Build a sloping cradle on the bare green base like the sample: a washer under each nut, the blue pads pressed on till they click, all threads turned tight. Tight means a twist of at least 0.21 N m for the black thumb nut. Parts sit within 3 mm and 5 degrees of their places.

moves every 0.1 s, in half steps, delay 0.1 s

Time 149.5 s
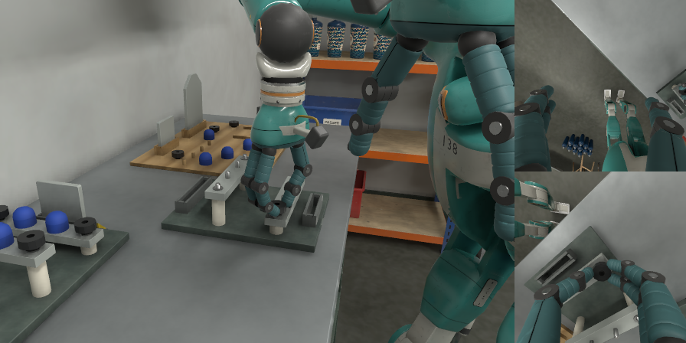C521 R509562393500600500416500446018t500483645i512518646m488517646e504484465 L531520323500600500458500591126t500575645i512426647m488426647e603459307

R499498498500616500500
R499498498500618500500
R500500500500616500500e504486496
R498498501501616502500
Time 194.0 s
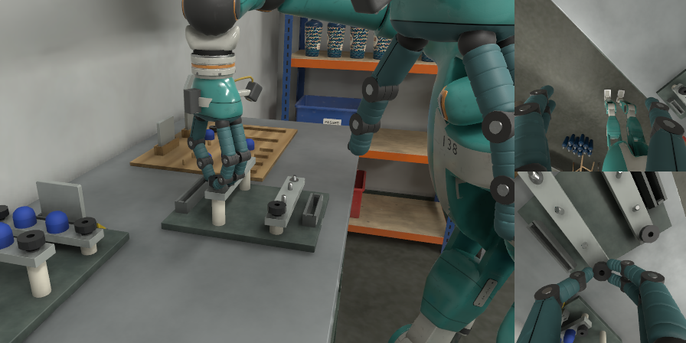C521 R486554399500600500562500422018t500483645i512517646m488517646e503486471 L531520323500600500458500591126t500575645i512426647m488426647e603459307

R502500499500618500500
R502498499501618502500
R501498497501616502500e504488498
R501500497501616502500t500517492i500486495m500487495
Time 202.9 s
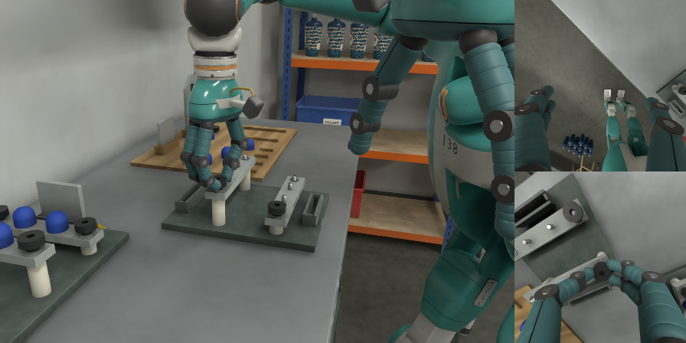C521 R487555399501600500433501426017t500483644i512517646m488517646e504483471 L531520323500600500458500591126t500575645i512426647m488426647e603459307

R498498496501546502500e503490496
R498498496501546502500
R498498496500546500500
R498498496498544501500
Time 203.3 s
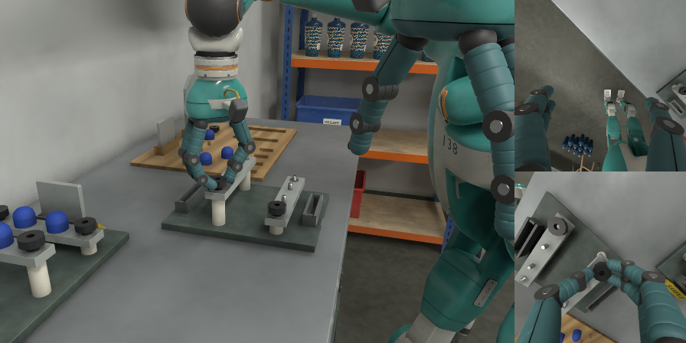C521 R487555399500600500412501453017t500483644i512517646m488517646e504481470 L531520323500600500458500591126t500575645i512426647m488426647e603459307

R498498496498542501500
R498498496500532500500
R497498499500522500500e502490495
R497498499500518500500
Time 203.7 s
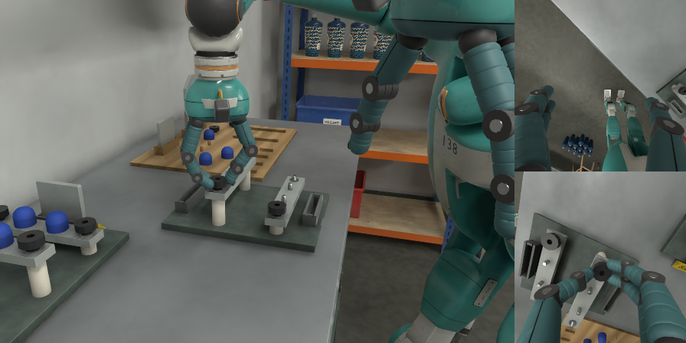C521 R487555399501600500402500479017t500483644i512517645m488517646e504481470 L531520323500600500458500591126t500575645i512426647m488426647e603459307

R497498499500516500500
R497496499500514500500
R498498496500516500500
R498498496501516502500
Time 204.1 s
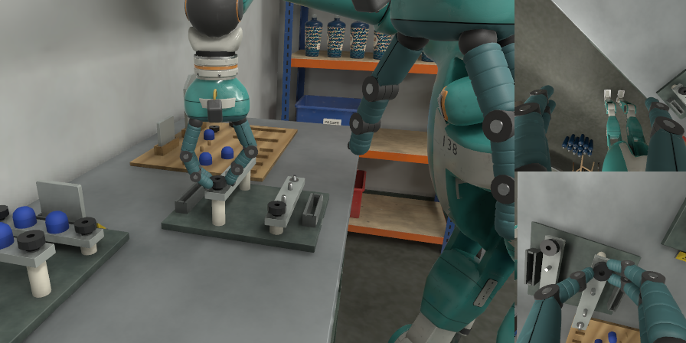C521 R487555399501600500401501490017t500483644i512517645m488517646e505480470 L531520323500600500458500591126t500575645i512426647m488426647e603459307

R497496499500516500500
R497498499500516500500
R497498499500516500500
R497496499500514500500
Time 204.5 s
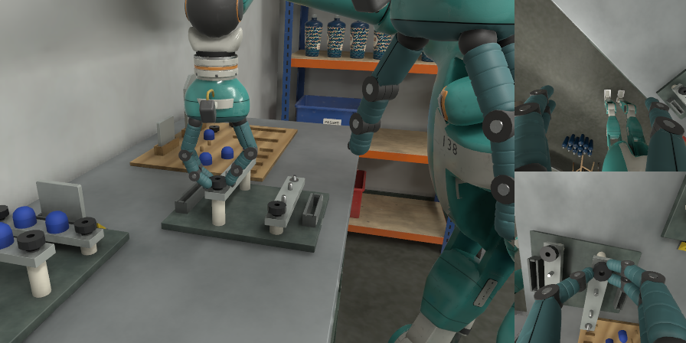C521 R487555399500600500400500502017t500483644i512517645m488517646e505480470 L531520323500600500458500591126t500575645i512426647m488426647e603459307

R497498499500516500500
R500500500500500500500
hold
hold
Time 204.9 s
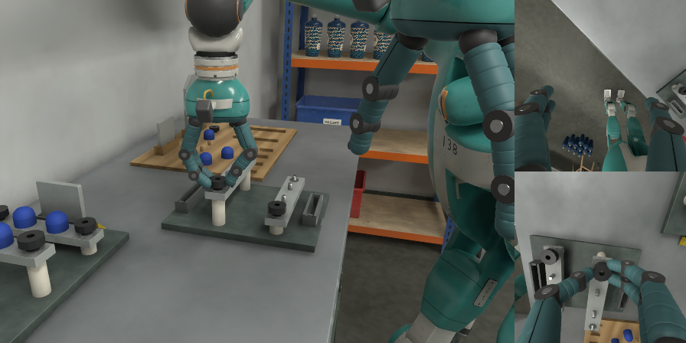C521 R487555399501600500400501506017t500483644i512517645m488517646e505480470 L531520323500600500458500591126t500575645i512426647m488426647e603459307

hold
hold
R500500500500504500500
R500500500500524500500
R499500498500544500500
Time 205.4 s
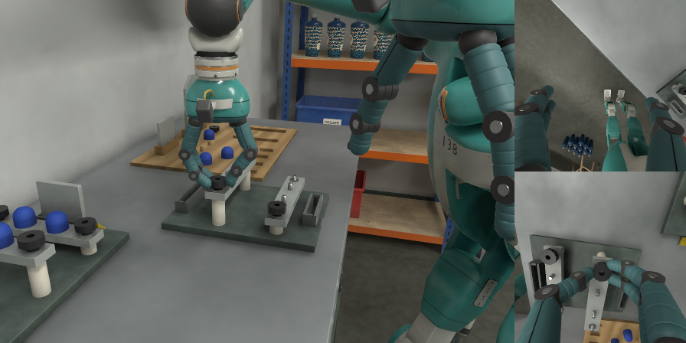C521 R487555399500600500400500509017t500483644i512517645m488517646e505480470 L531520323500600500458500591126t500575645i512426647m488426647e603459307

R499500498500546500500
R500500500500538500500
R500500500500522500500
hold
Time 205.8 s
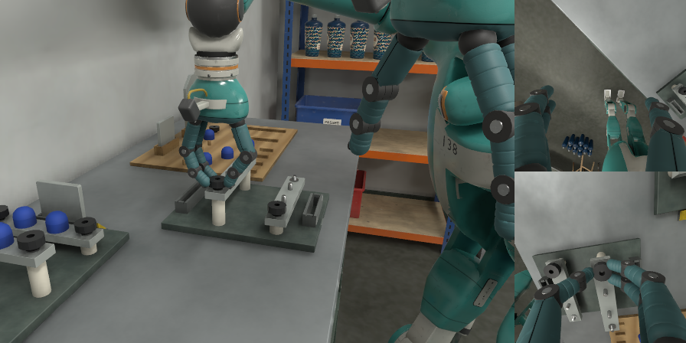C521 R487555398500600500407500537017t500483644i512517645m488518646e505479469 L531520323500600500458500591126t500575645i512426647m488426647e603459307

hold
R500498500t500522490i500483494m500482493
Rt500508497i500494498m500494498
R500494500t500499500i500501500m500501500
R500490500t500498500i500502500m500502500
R499474503t500497500i500503500m500502500e504482500
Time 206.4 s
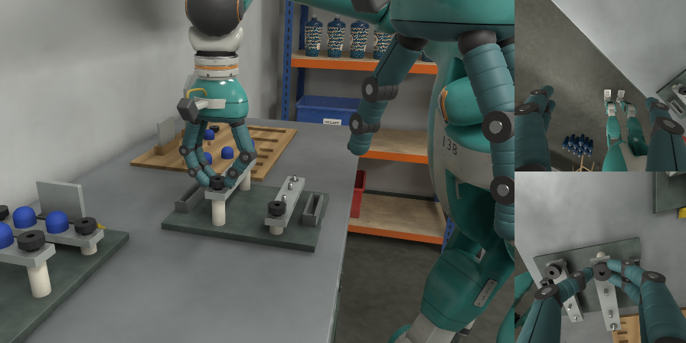C521 R487554398500600500408500538019t500482645i512518646m488519646e505479469 L531520323500600500458500591126t500575645i512426647m488426647e603459307

R499460512t500497500i500504500m500503500
R499466543500488500500t500494500i500505500m500504500
R501482578501474497500m500504500
R499492606499466498500t500496500
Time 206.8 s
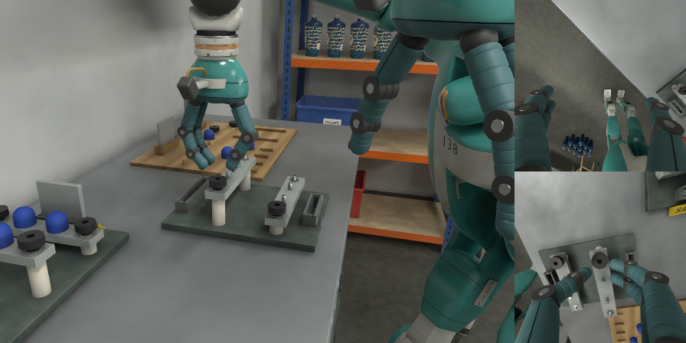C521 R487548403500600500406500535027t500478645i512522646m488522646e506475474 L531520323500600500458500591126t500575645i512426647m488426647e603459307

R500498621500458500500i500502500e515494611
R500502625500454500500t500498501e524498611
R501504627500454500500e533502611
R499506628502454499500e541506609
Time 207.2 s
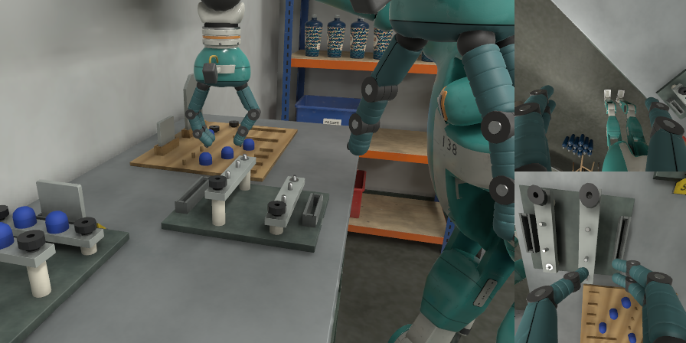C521 R486547428500600500400500506034t500474645i512525646m488525646e509474498 L531520323500600500458500591126t500575645i512426647m488426647e603459307

R500506630502454499500e550506605
R501506627501454497500e557506597
R499502628500454500500
R501508629502454499500
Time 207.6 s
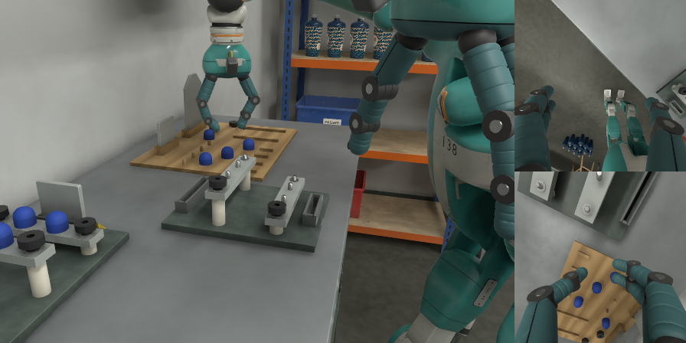C521 R486548456500600500404500471035t500473646i512525646m488525646e520475522 L531520323500600500458500591126t500575645i512426647m488426647e604459307

R499504628500452500500
R499504628499452498500
R500504625502454499500
R498504626502454499500
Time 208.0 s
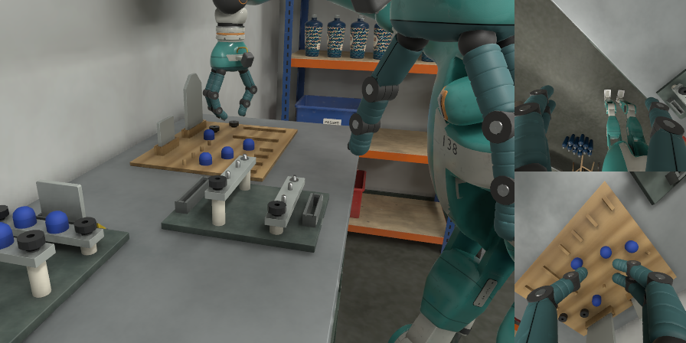C521 R486549485501600499420500440035t500473646i512525646m488525646e536477539 L531520323500600500458500591126t500575645i512426647m488426647e603459307

R499506628500452500500
R501506627500454500500
R499506628500454500500e551508526
R498514622500454500500
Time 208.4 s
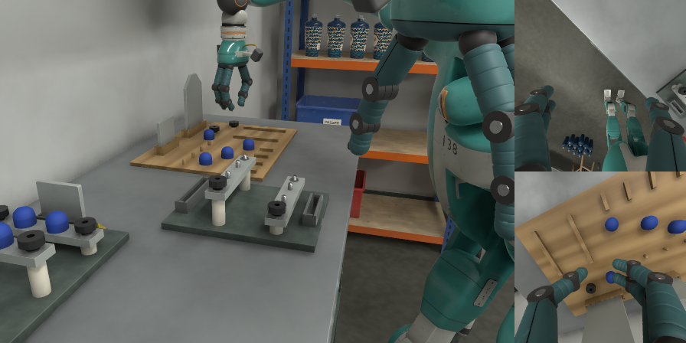C521 R486550513501600500446500416035t500473646i512525646m488525646e551477548 L531520323500600500458500591126t500575645i512426647m488426647e603459307

R499522614500456500500
R502534593502472499500
R501542569503488501500
R498542541
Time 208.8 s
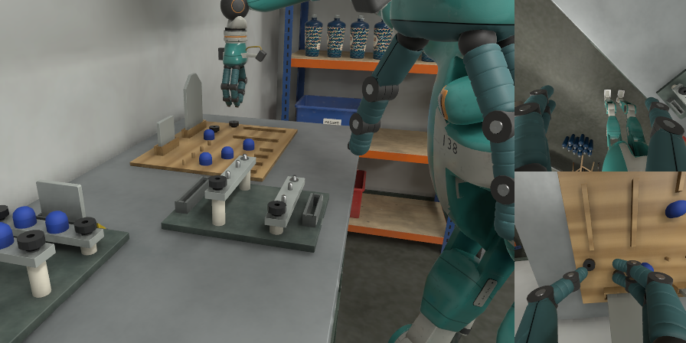C521 R486555538501600500472500404035t500473646i512525646m488525646e557479551 L531520323500600500458500591126t500575645i512426647m488426647e603459307

R498538519500498500500
R501522506
R501506502
hold
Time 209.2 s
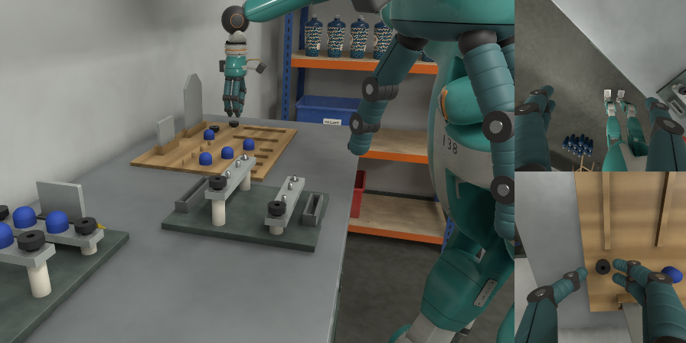C521 R485563544501600500474500403035t500473646i512525646m488525646e555479550 L531520323500600500458500591126t500575645i512426647m488426647e603459307

hold
R495508498
R488518499501498502500
R488526499
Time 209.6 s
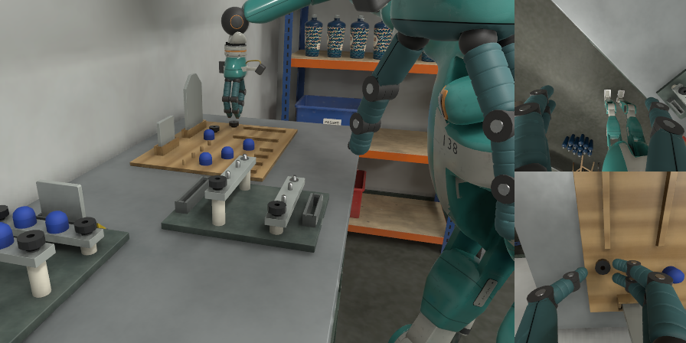C521 R485564544500600500474500403035t500473646i512525646m488525646e555479550 L531520323500600500458500591126t500575645i512426647m488426647e603459307

R495530498
R500526500
R500518500
R500510500
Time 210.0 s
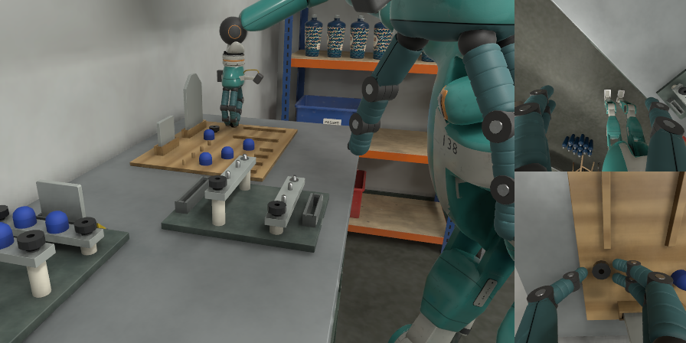C521 R483570544500600500475500403035t500473646i512525646m488525646e551479549 L531520323500600500458500591126t500575645i512426647m488426647e603459307

hold
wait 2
Rt500509500i500493501m500493501
Rt500503499i500499500m500499500
Rt500510497i500494499m500494499
